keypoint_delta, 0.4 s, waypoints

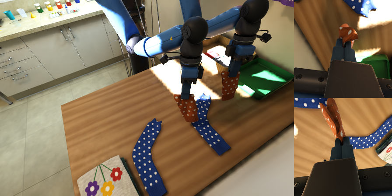R 111 413 343, -5 96 -29, -15 -29 -94, 4. L 321 408 444, -1 97 -22, 3 22 97, 5. Base. Camera 601, -7 77 63, 100 8 0

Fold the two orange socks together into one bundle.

R491509497488496483485496494 L500500500500502505500500496 B500500500
